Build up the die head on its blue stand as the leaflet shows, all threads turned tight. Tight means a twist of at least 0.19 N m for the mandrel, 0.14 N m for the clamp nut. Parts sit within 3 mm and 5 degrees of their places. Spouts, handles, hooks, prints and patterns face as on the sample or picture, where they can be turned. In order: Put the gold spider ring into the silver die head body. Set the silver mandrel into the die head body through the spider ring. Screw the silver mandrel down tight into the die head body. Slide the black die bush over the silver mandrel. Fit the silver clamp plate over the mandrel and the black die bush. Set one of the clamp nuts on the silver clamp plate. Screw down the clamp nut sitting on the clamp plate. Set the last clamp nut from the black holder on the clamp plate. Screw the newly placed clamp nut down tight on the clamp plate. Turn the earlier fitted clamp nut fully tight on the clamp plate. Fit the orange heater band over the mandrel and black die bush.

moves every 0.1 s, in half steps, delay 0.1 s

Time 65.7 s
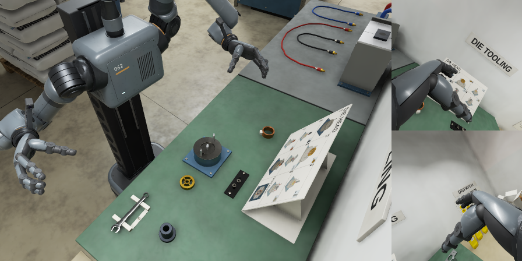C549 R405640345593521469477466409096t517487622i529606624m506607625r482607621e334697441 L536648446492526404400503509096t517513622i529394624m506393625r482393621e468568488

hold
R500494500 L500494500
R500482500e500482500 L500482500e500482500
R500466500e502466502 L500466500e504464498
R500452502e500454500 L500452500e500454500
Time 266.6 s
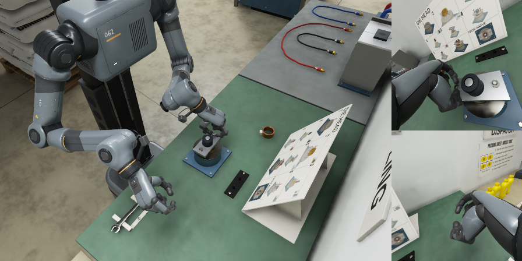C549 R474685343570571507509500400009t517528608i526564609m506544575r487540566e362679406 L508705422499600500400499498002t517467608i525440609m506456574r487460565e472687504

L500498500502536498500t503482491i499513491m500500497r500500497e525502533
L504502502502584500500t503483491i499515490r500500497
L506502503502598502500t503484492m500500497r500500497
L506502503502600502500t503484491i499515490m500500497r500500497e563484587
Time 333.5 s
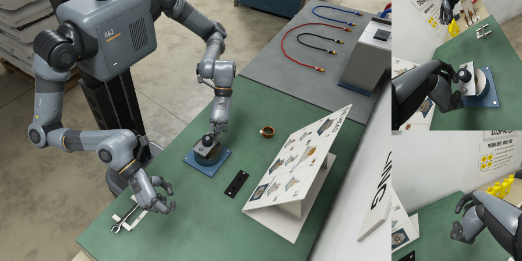C549 R474685343570571507509500400009t517528608i526564609m506544575r487540566e362679406 L508695421501600499521500598009t517472608i526436609m506456574r487460567e513664532

L495488493500538502500
L491492489500540500500
L490494485500540500500
L488496483502538500500
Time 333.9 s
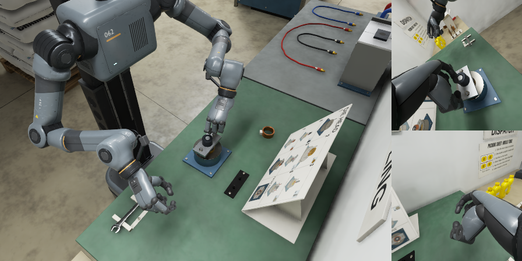C549 R474685343570571507509500400009t517528608i526564609m506544575r487540566e362679406 L506693418500600499552500586009t517472608i525436609m506456574r487460567e519659526

L488498485502538500500
L488498485500538502500
L488498485500538502500
L488496485500538500500
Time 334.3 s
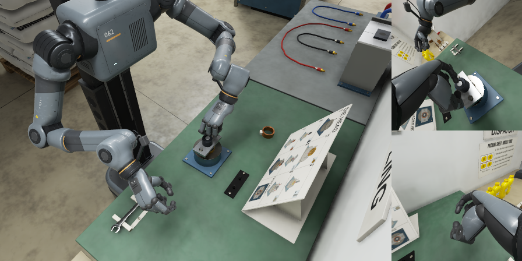C549 R474685343570571507509500400009t517528608i526564609m506544575r487540566e362679406 L504692415500600500571500570009t517472608i525436609m506456574r487460567e520657519

L486496484500538500500
L486496482502540500500
L488498483502540500500
L488498485500538500500
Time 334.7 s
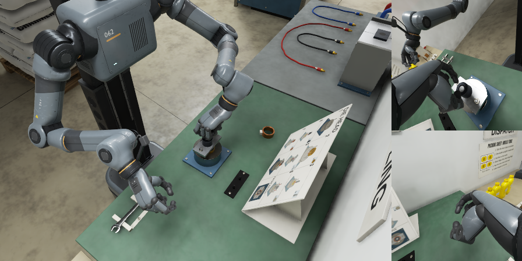C549 R474685343570571507509500400009t517528608i526564609m506544575r487540566e362679406 L501692411500600500591500542009t517472608i525436609m506456574r487460567e522654506

L486498484500538500500
L486496484500538500500
L488496485500538500500
L488496485500538500500
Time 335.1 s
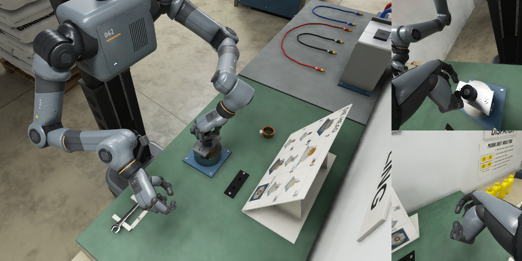C549 R474685343570571507509500400009t517528608i526564609m506544575r487540566e362679406 L498691408500600500599500515009t517472608i525436609m506456574r487460567e521651496

L488496485502538500500
L486498484502538500500
L488498485500538500500
L489500487500540500500
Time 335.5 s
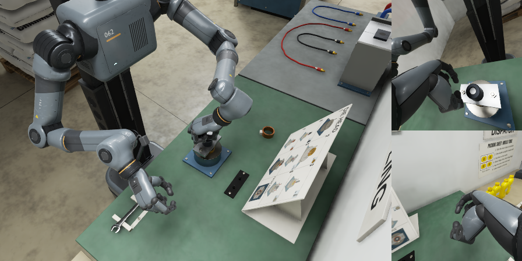C549 R474685343570571507509500400009t517528608i526564609m506544575r487540566e362679406 L495691405499600500599501486009t517472608i525436609m506456574r487460567e518648485

L491504489500540498500
L493510493500538498500e488478463
L496512496500538500500e493470467
L500514498500536500500e493472469
